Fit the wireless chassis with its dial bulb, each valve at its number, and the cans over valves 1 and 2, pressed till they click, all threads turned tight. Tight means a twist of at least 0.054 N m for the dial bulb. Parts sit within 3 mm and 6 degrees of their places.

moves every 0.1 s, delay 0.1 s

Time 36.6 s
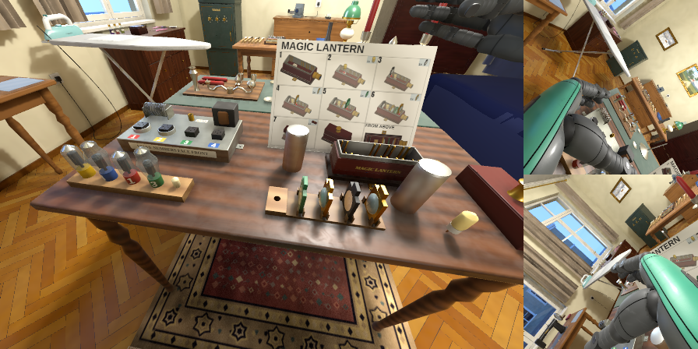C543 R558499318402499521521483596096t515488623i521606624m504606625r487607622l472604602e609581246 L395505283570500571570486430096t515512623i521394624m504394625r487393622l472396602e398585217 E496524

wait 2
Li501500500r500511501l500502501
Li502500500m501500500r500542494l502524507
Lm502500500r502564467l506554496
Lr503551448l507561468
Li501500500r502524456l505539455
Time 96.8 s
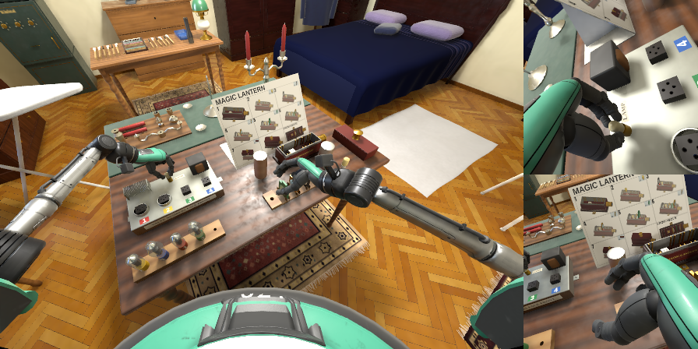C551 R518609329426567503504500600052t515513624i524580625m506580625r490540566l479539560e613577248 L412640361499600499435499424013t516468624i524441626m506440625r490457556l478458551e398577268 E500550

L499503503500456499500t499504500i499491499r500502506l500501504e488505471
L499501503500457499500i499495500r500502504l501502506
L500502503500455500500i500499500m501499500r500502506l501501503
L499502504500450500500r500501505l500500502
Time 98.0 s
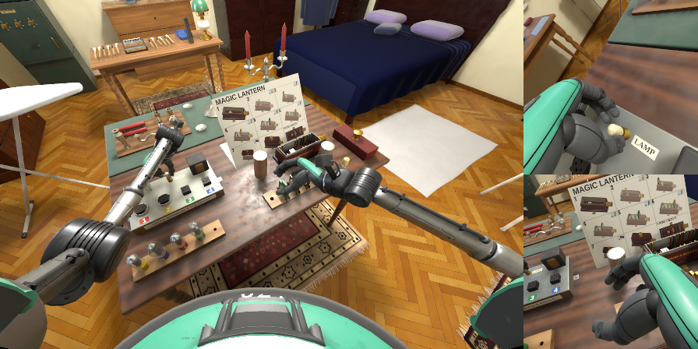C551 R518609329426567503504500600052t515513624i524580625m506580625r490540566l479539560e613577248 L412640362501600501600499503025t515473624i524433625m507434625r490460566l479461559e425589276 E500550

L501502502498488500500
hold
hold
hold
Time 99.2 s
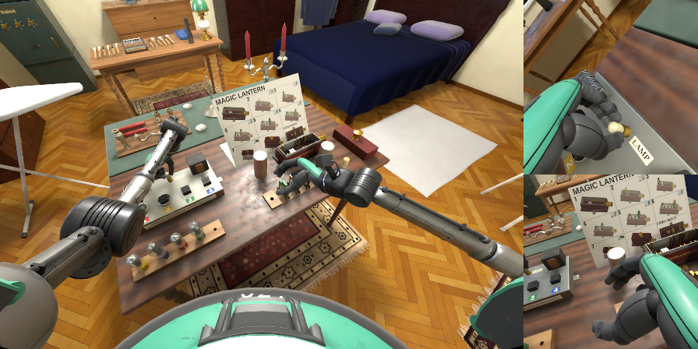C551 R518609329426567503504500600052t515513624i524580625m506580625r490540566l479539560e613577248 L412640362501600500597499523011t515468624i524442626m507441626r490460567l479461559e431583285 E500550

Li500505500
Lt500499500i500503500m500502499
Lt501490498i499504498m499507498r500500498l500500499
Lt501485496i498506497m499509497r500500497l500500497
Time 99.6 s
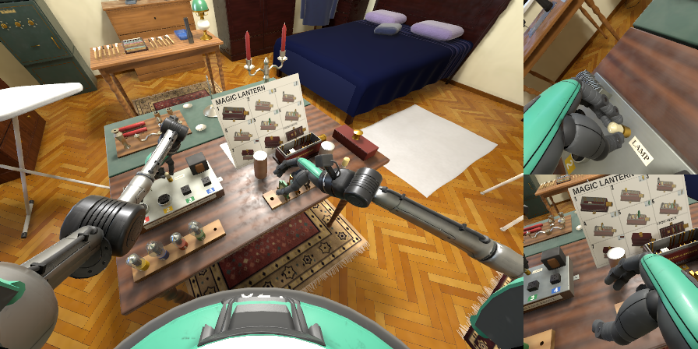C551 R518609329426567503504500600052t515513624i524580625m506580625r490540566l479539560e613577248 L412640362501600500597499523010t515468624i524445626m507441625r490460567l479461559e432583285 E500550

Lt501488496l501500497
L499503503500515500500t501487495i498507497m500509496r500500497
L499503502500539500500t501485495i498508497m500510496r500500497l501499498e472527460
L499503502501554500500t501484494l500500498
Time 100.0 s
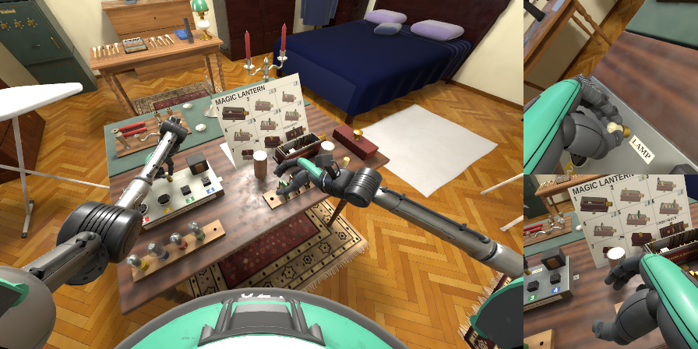C551 R518609329426567503504500600052t515513624i524580625m506580625r490540566l479539560e612577248 L412640362500600499600500507007t516466624i523446625m506442625r490460563l479461556e430585283 E500550

L499503501501559500500t501481493i498508497m499511495r500500497l500500498
L499503501501560499500t501478491i498509496m499512494r500500497l500500498e452504454
L498503502500560499500t501477491l500499498
L498503502500560499500r500499497l500499498
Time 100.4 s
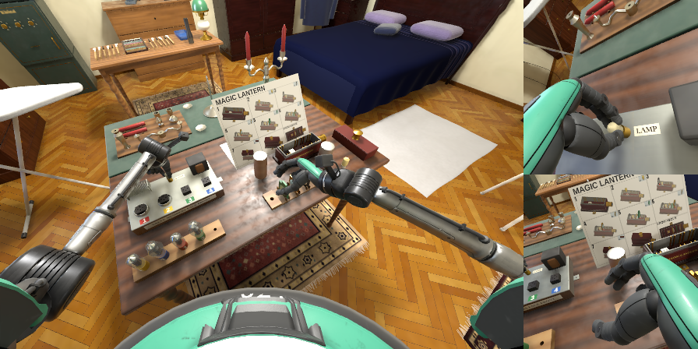C551 R518609329426567503504500600052t515513624i524580625m506580625r490540566l479539560e613577248 L413641362500600499570499428006t516466624i523446625m507443625r490460560l479460554e411591264 E500550

L498503501501559499500l500499498
L498503501501555499500
L497503502500548499500
L497503503500544499500t500478491m498513493r500499499l500499499e485480507
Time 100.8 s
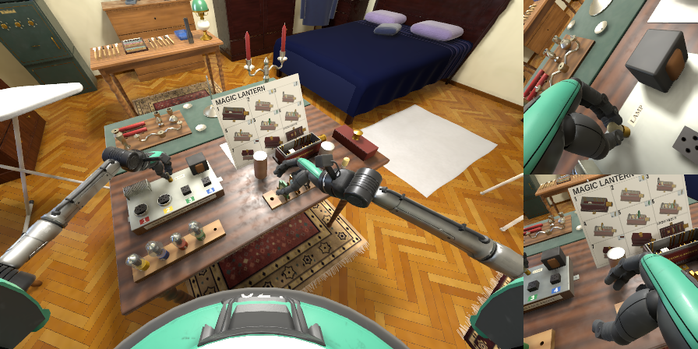C551 R518609329426567503504500600052t515513624i524580625m506580625r490540566l479539560e613577248 L413641361499600499494499400006t516465624i523446625m507442625r490459557l478459551e396583257 E500550

L496503503500542499500
L495503503500540499500
L495503504500540499500r500498499
L494503505500539499500
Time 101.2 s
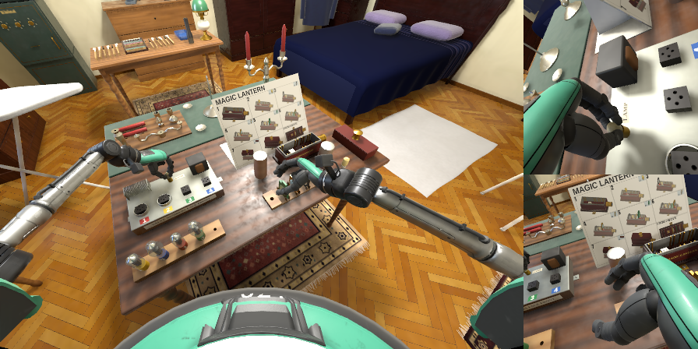C551 R518609329426567503504500600052t515513624i524580625m506580625r490540566l479539560e613577248 L412641361499600499438499421005t516465624i523446625m505443625r490459556l478458551e395577264 E500550

L494503506500528499500
Lt498479492
L495502506500502500500
L495502506500500500500
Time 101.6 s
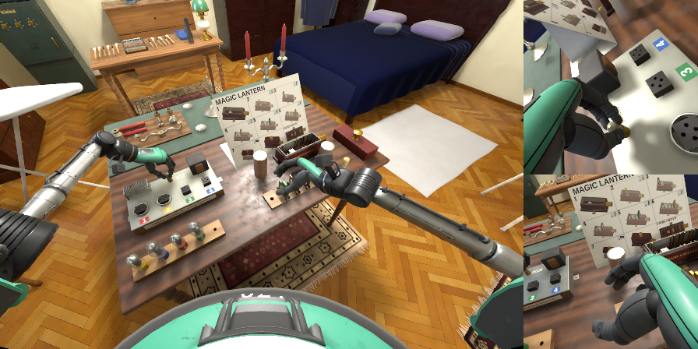C551 R518609329426567503504500600052t515513624i524580625m506580625r490540566l479539560e612577248 L412641361500600500416500445005t518464624i523446625m505444625r490457556l478458551e401575274 E500550

Lt496480492m501512494
Lt496482493i498508497m501511495
L495503506500498500500t498492498i499504499m500505498
L495503505500497500500t500500499i499500500m499500500
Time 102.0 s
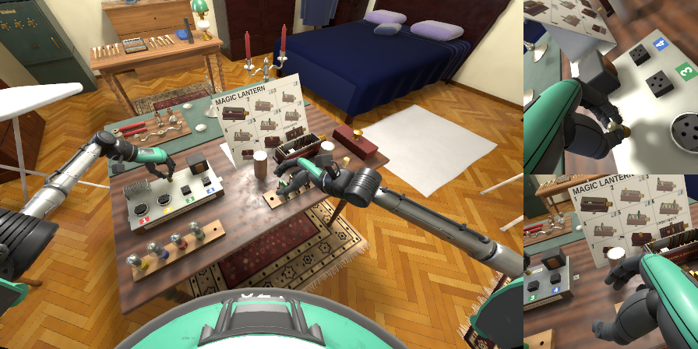C551 R518609329426567503504500600052t515513624i524580625m506580625r490540566l479539560e613577248 L412641361500600500416500445005t518465624i524445625m506443625r490457556l478458551e401575274 E500550

L495503505499493500500t500501500i500499500m499499500
L495503504499487500500t500501500i500499500m499498500
L496503504499476501500t500501500i500498500m500498500
L497503503499464501500t500503499i500497499m500496499
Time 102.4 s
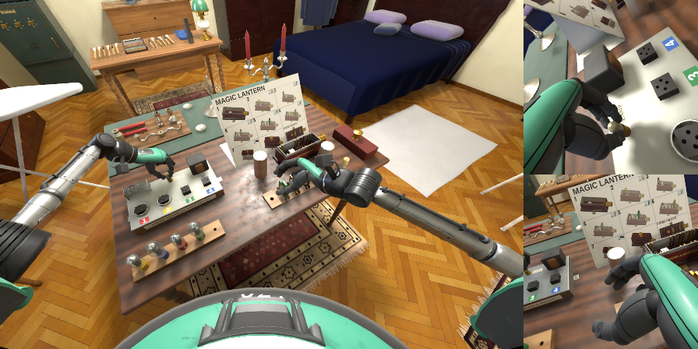C551 R518609329426567503504500600052t515513624i524580625m506580625r490540566l479539560e612577248 L412641361500600499425499434010t518467624i524442626m504441625r490457556l478458551e399576271 E500550

L498503502500459500500t498507500i500491499m501493500r500502504l500502504
L499503502500458499500i500490499m501493500l500501503e489507470
L500503503500457499500t498504501r500502507l501502506
L499502504500456500500i500498500m501498500l501501503
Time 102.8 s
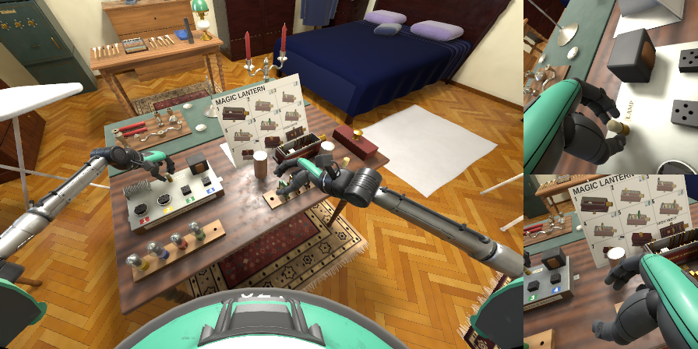C551 R518609329426567503504500600052t515513624i524580625m506580625r490540566l479539560e613577248 L412641361500600499475499403024t517473624i524433625m505434625r490459559l478460554e394579260 E500550

L498501505501467500500t499500500r500501504l500500502
L498501504500484500500i500502501l500500502
Lr500500502
hold
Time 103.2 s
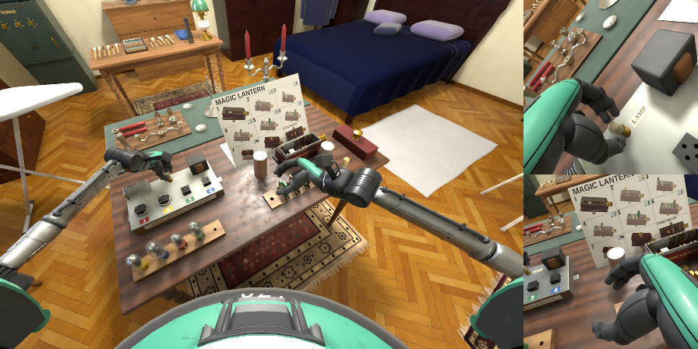C551 R518609329426567503504500600052t515513624i524580625m506580625r490540566l479539560e612577248 L412641361501600500512500401025t516473624i524433625m506433625r490460564l478460557e396583257 E500550

L498503502500500500500r500500502l500500502
hold
Lt499498500i500504500m500503500
L499503502t499496500i500506500m500505500
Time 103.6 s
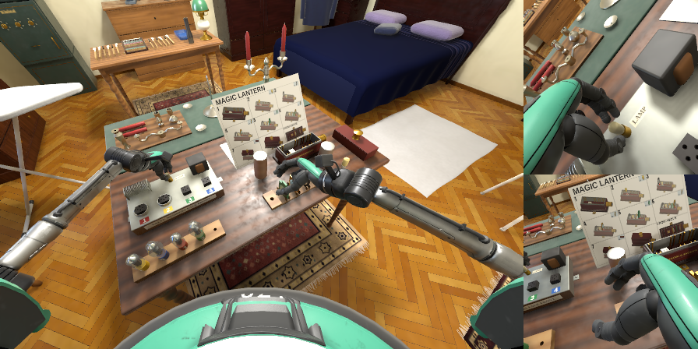C551 R518609329426567503504500600052t515513624i524580625m506580625r490540566l479539560e613577248 L412641361500600500512500401025t516473624i524433626m506433625r490460566l478461559e396583256 E500550

L499504502499500500500i500506499l501500500
Lt500496500i500506499m500505500
Lt500497500i500505500m500505500
Lt500497500m500505500
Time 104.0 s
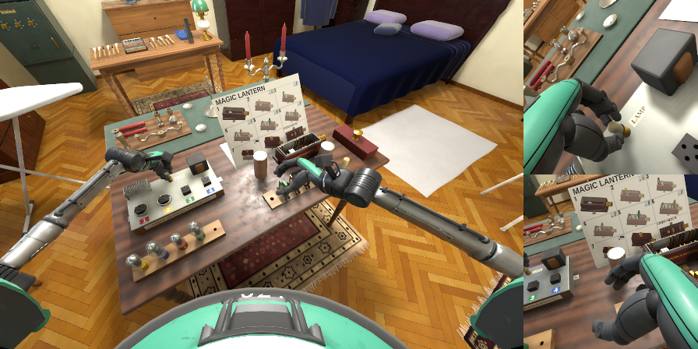C551 R518609329426567503504500600052t515513624i524580625m506580625r490540566l479539560e613577248 L413641361500600500513500401013t515469624i524441625m506439625r490460566l479461559e396583257 E500550

Lt500497500i500504500m500505500
Lt500501500i500506500m501500500
Lt501495499i499503499m500503499r500500499
Lt502485495i498506497m500507496r500500497l500500498
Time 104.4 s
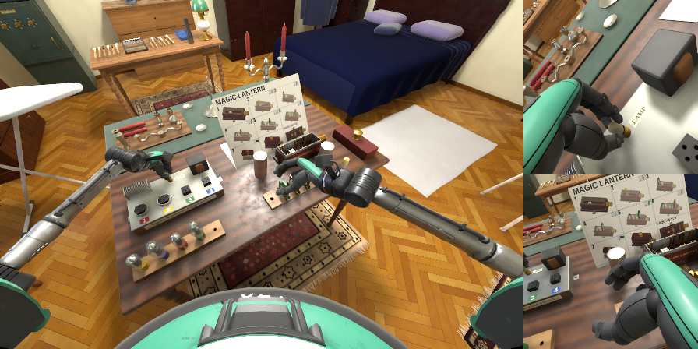C551 R518609329426567503504500600052t515513624i524580625m506580625r490540566l479539560e613577248 L413641361500600500513500401010t515468624i525445626m506442626r490460566l479461559e396583257 E500550

Lt502479493i497508496m499510495
Lt502484495i498507497m499508496r500500497l500500497
L499502502500504500500i498508497m499509496r500500497
L499502502500518500500l501500498
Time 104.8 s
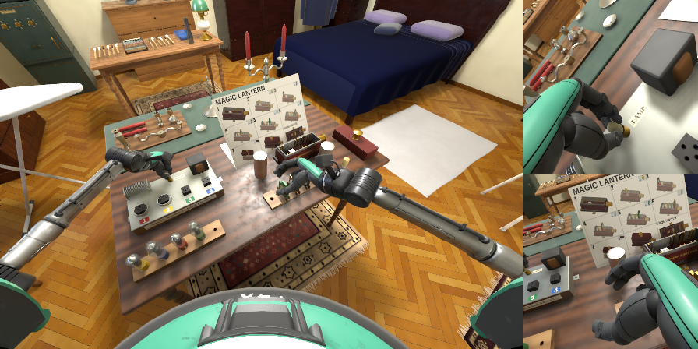C551 R518609329426567503504500600052t515513624i524580625m506580625r490540566l479539560e613577248 L413641361500600500512500401007t515465624i523445625m506443625r491460563l479460557e396583257 E500550

L498503502499531500500r500500497l501499498
L498503502499537499500t501483494i498509497r500500497l500499498
L498503502500538499500t499481493i498511496m500509496l500500498
L497503502500538500500t498479492i498512495m500510495r499499497l500500498
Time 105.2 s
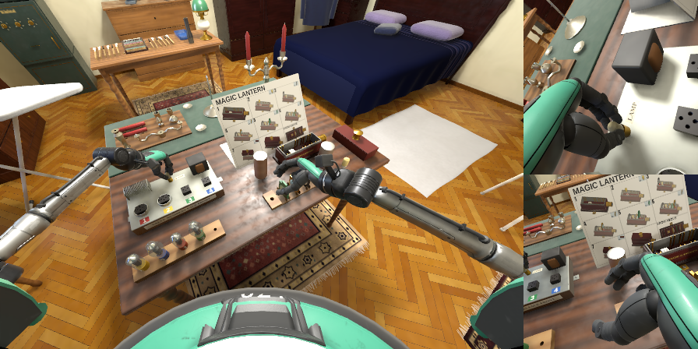C551 R518609329426567503504500600052t515513624i524580625m506580625r490540566l479539560e613577248 L412641361500600499469499405006t518465624i523444626m505444625r491460559l479460554e393579259 E500550

L497503503500538500500t496486495i498510497m500507497l500499498
L496503504500538500500t495486495l500499498
L496503504501535500500t494486495r500499499
L496503504501521500500t493486495i498510496r500498499l500499499
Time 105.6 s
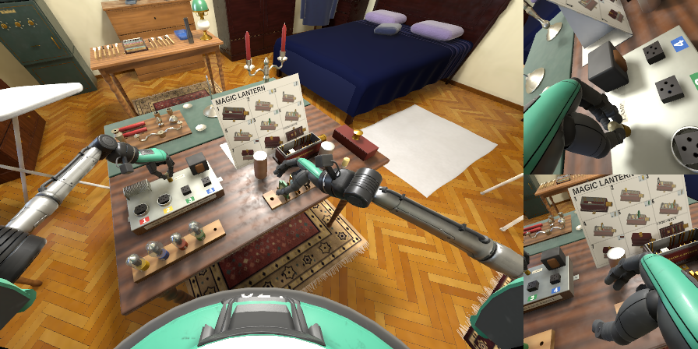C551 R518609329426567503504500600052t515513624i524580625m506580625r490540566l479539560e613577248 L412641361500600499424499435005t520464624i524444626m505445625r490459557l478459552e398577269 E500550

L495503505500507500500t493484493m501508496
Lt492481492i498510495
Lt492479491i497511495m500510495r500499499
hold
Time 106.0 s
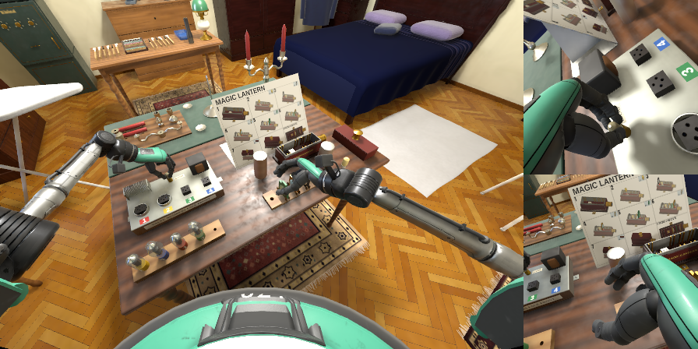C551 R518609329426567503504500600052t515513624i524580625m506580625r490540566l479539560e613577248 L412641361500600500417500445005t520464624i524445625m506444625r490458556l478458551e401575275 E500550

Lt494481493i498511496
L495502505t496491497i500505498m500505498
Lt501500500i501500500m501500500r500501500
L495500505t500501500i500498500m501499500
L496498505t500502500i499498500m501498500
L496496504t499502500i499498500m500498500
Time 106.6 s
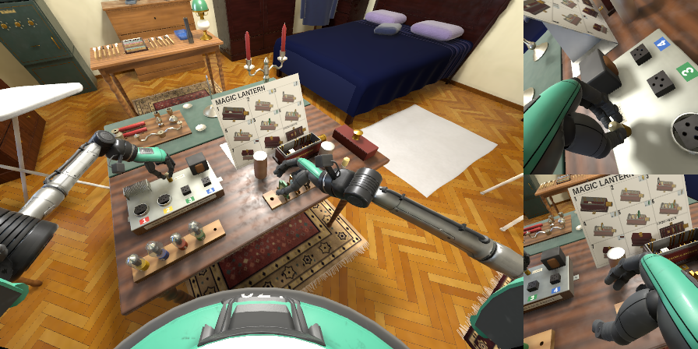C551 R518609329426567503504500600052t515513624i524580625m506580625r490540566l479539560e613577248 L412640361500600500417500445008t521465624i525442626m506442626r490458556l478458551e401575274 E500550

L496496504t499503500i499498500m500497500
L497492504t497509500i500489499m500490499r500501502l500500502
L497486504t496515500i500484499m500486499r500501506l501502505
L502478500501494500500t496518501i500481500m500482500l501503505
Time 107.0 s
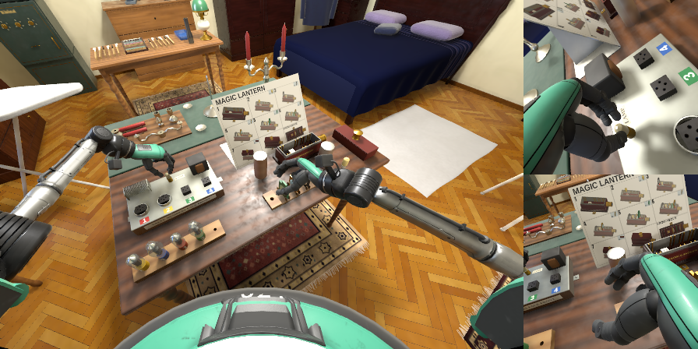C551 R518609329426567503504500600052t515513624i524580625m506580625r490540566l479539560e613577248 L412636361500600500417500445021t519472624i524436625m506435625r490459557l478458552e400574273 E500550

L511471496502483499500t497513500l501502505
L519474491504474498500t498506500r500500502l500500503
L525482488505468497500t499502500r500500502l500500502e473496453
L529488488506466497500m500499500r500500502l500500502e481498459
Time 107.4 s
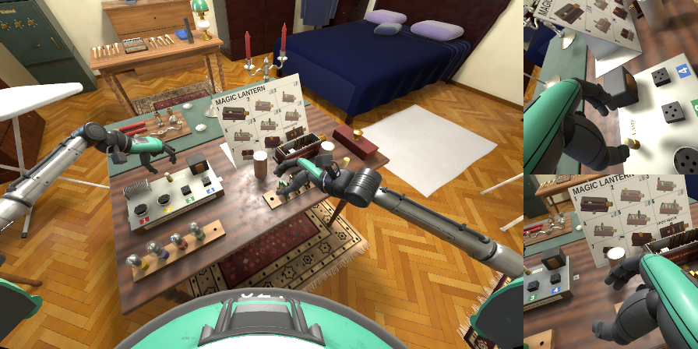C551 R518609329426567503504500600052t515513624i524580625m506580625r490540566l479539560e613577248 L418625358500600504435503424051t516486624i524420626m506420625r490459562l479460558e390573261 E500550

L531489489507466496500r500500502e490503467
L532489488510467494500r500500502e501513471
L536487485515467492500e515530468
L539485482520469489500r500501502e533546462
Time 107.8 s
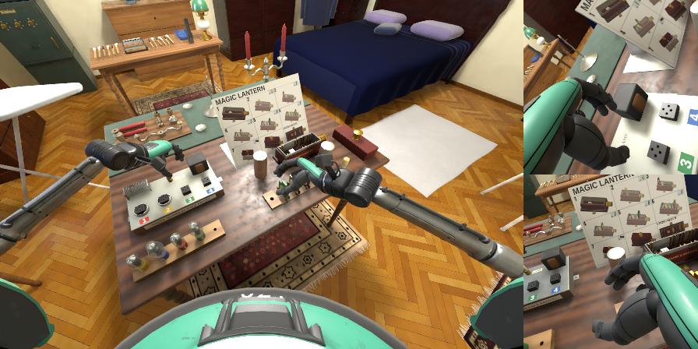C551 R518609329426567503504500600052t515513624i524580625m506580625r490540566l479539560e613577248 L432619352501598518479518404052t515487625i524420626m506420625r490459565l479460559e386575247 E500550

L539484480525475487500
L537485480529482487500
L534488482529486489500
L529491485525488491500
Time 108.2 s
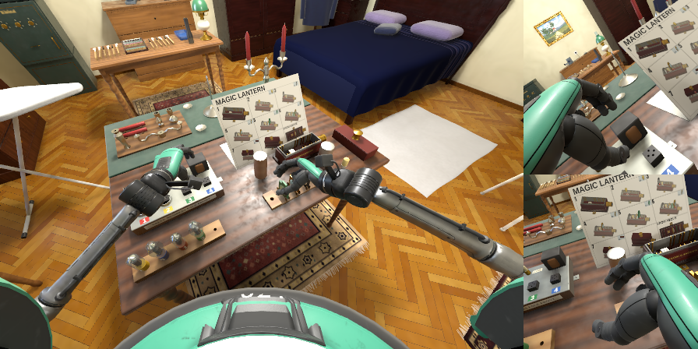C551 R518609329426567503504500600052t515513624i524580625m506580625r490540566l479539560e613577248 L451611344509583555515553417052t515487625i524420626m506420625r490460566l479460559e402594228 E500550

L519496491515493494500
hold
hold
hold
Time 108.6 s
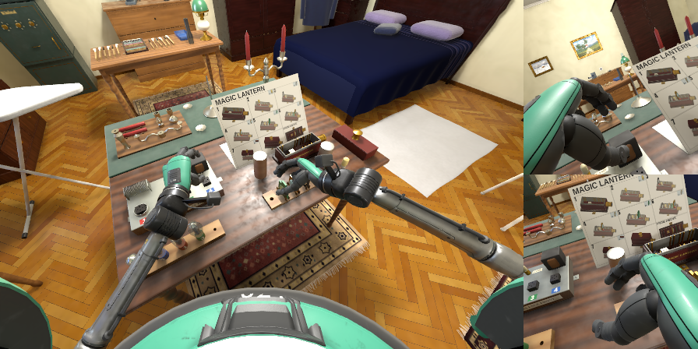C551 R518609329426567503504500600052t515513624i524580625m506580625r490540566l479539560e612577248 L457608341509571570525566430052t515487625i524420626m506420625r490460566l479460559e422602214 E500550

hold
hold
hold
L500502500500500500500
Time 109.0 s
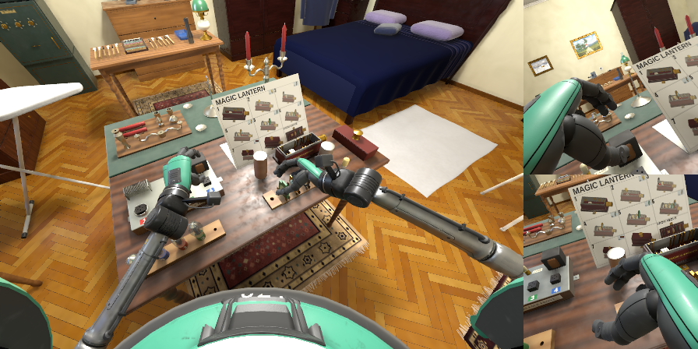C551 R518609329426567503504500600052t515513624i524580625m506580625r490540566l479539560e613577248 L458608341509571570526566429052t515487625i524420626m506420625r490460566l479460559e423602214 E500550

hold
hold
hold
B498501502
B490505510
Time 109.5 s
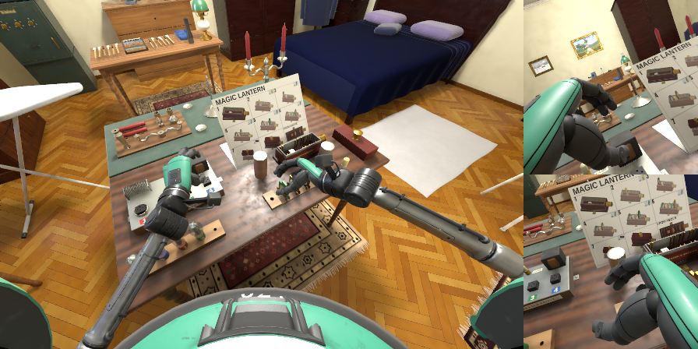C551 R518609329426567503504500600052t515513624i524580625m506580625r490540566l479539560e613577248 L458608341509571570526566430052t515487625i524420626m506420625r490460566l479460559e423602214 E500550

B479510522
B467515533
B458519541
B453522546
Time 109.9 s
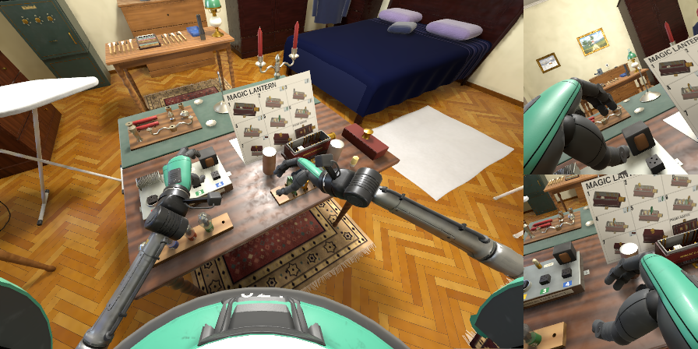C552 R518610328425567502504500600052t515513624i524580625m506580625r490540566l479539560e612576246 L458609340509571569525566429052t515487625i524420626m506420625r490460566l479460559e422602212 E500550

B453522548
B455520546
B462518540
B471515531
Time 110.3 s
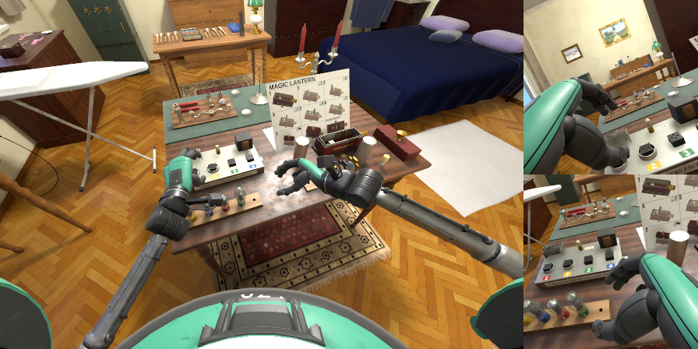C552 R521609328426567503504500600052t515513624i524580625m506580625r490540566l479539560e619575245 L461609339510571570526566429052t515487625i524420626m506420625r490460566l479460559e429601211 E500550

B480509521
hold
hold
hold
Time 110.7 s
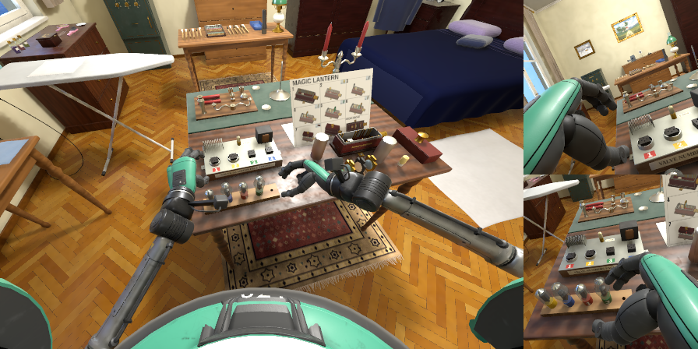C551 R523609327426567503504499600052t515513624i524580625m506580625r490540566l479539560e621573245 L463608338509571570525567430052t515487625i524420626m506420625r490460566l479460559e430602212 E500550

hold
hold
hold
hold
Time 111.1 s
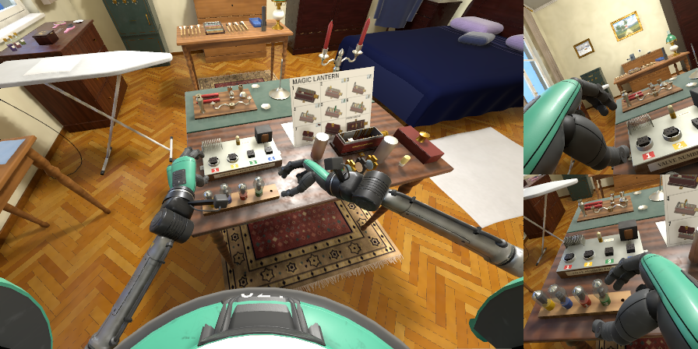C552 R523609326426567503504500600052t515513624i524580625m506580625r490540566l479539560e621573242 L463608338509571570526566429052t515487625i524420626m506420625r490460566l479460559e431601209 E500550

hold
hold
hold
L496506499496493488500
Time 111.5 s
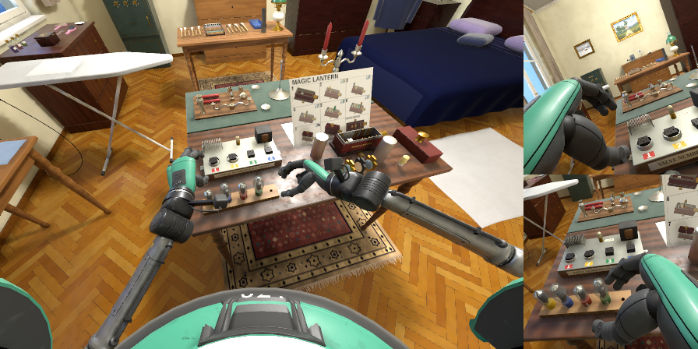C552 R523609326426567503504500600052t515513624i524580625m506580625r490540566l479539560e621573243 L463608338509571570525566429052t515487625i524420626m506420625r490460566l479460559e430601209 E500550

L494512497493486477500e521505498
L494515497491483472500e510503504
L493515498491482472500e503503508
L492515499491482472500e502502509
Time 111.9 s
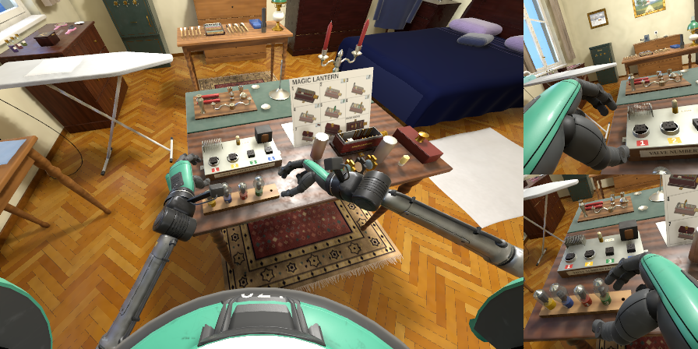C552 R523609327426567503504500600052t515513624i524580625m506580625r490540566l479539560e621573243 L461612337518573565553549431052t515487625i524420626m506420625r490460566l479460559e435603210 E500550

L493517498491483472500e501503508
L493516498491485474500e501502507
L494518497492487479500e499501506
L497518499496492488500e493499504
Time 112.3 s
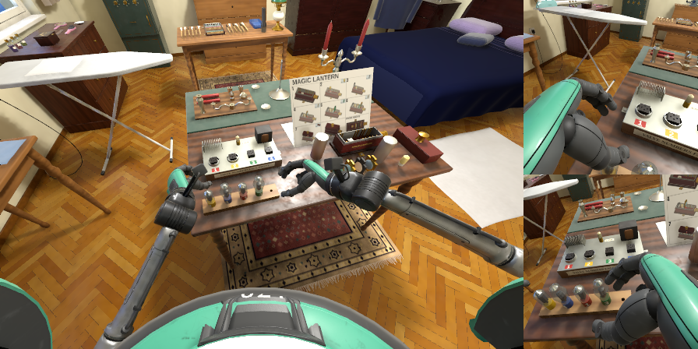C552 R523609326426567503504500600052t515513624i524580625m506580625r490540566l479539560e621573243 L459620336532572562582512444052t515487625i524420626m506420625r490460566l479460559e436604213 E500550

L499517500498497496500e493499502
L499510500e497500500
L500503500500500500500e499500499
L500500500
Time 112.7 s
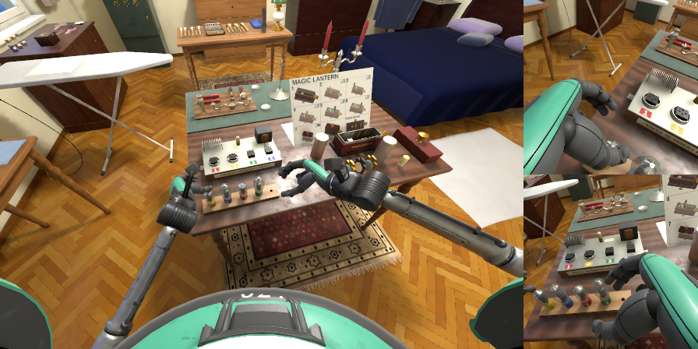C552 R523609326426567503504500600052t515513624i524580625m506580625r490540566l479539560e621573243 L458626336536571561586500450052t515487625i524420626m506420625r490460566l479460559e435603214 E500550

hold
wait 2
L500499499
L500497498
hold
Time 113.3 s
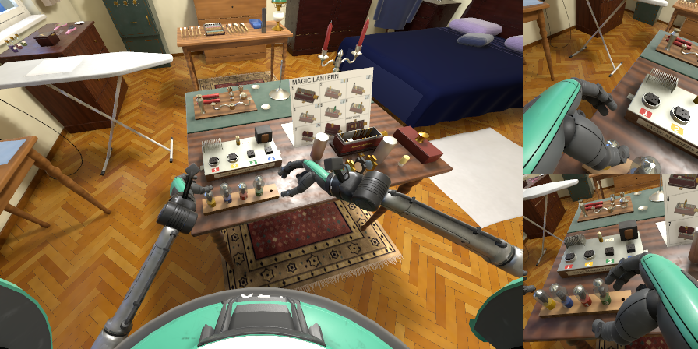C552 R523609326426567503504500600052t515513624i524580625m506580625r490540566l479539560e621573243 L458626336536571561586500450052t515487625i524420626m506420625r490460566l479460559e434603214 E500550

hold
hold
L505511498t500499500i500501500m500501500
L509522496t500494499i500503499m500503499r500499498l500500499
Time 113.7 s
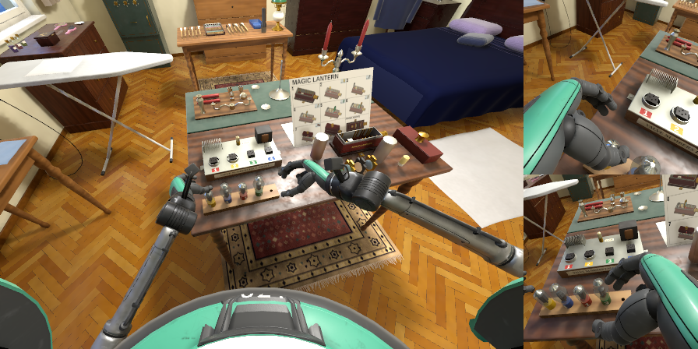C552 R523609326426567503504500600052t515513624i524580625m506580625r490540566l479539560e621573243 L458626336536571561586500450052t515487625i524420626m506420625r490460566l479460559e434603214 E500550

L508527496t500498500i500502500m500502500r500499500l500501500
L503526498t500496500i500502500m500502500r500500499
L500521499t499501500i500499500m500500501r500500501
L499515500
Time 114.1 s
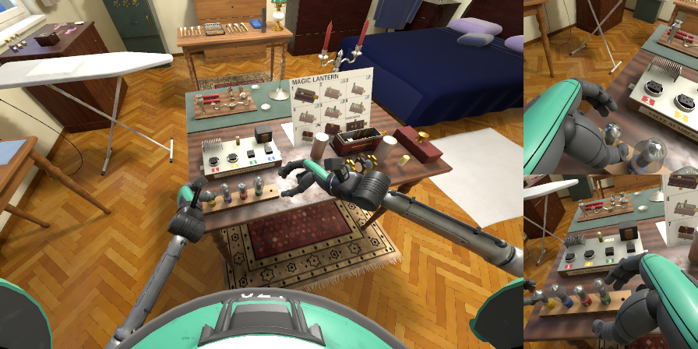C552 R523609327426567503504500600052t515513624i524580625m506580625r490540566l479539560e621573243 L460636334536571561586500450047t515484624i524422625m506422625r490460566l479461559e437604211 E500550

L500508500i500499500
L500502500t500501500
hold
hold
Lt500497500i500503500m500504499
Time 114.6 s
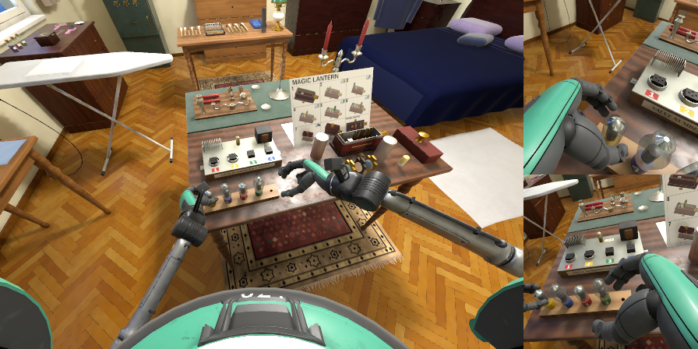C552 R523609326426567503504500600052t515513624i524580625m506580625r490540566l479539560e621573243 L460640334536571561586500450048t515484624i524421625m506422626r490460566l478461559e438604211 E500550

Lt500495500i500505500m500506499
Li500505500
Lt500496500i500505500m500505500
Lt500496500i500505500m500504500
Lt500496500i500505500m500504500
